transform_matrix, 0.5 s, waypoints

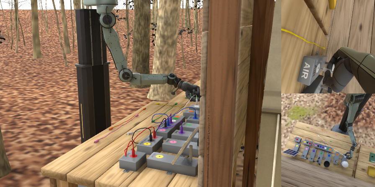R 595 367 84, 74 -41 -54, 50 86 3, 1, tips 23 41 129, 25 67 131, 8 54 76, -13 51 67. Base. Camera 1784 -1373 625, -69 69 -23, 71 71 -2
matrix: -0.450 0.502 0.739 0.595 0.293 0.864 -0.408 0.367 -0.844 0.033 -0.536 0.084; gripper: 0.001; thumb: 0.023 0.041 0.129; index: 0.025 0.067 0.131; middle: 0.008 0.054 0.076; ring: -0.013 0.051 0.067
base: 0.000 0.000 0.000

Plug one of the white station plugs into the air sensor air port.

matrix: -0.444 0.502 0.742 0.595 0.273 0.865 -0.421 0.366 -0.853 0.016 -0.521 0.079; gripper: 0.000; thumb: 0.023 0.046 0.126; index: 0.026 0.062 0.128
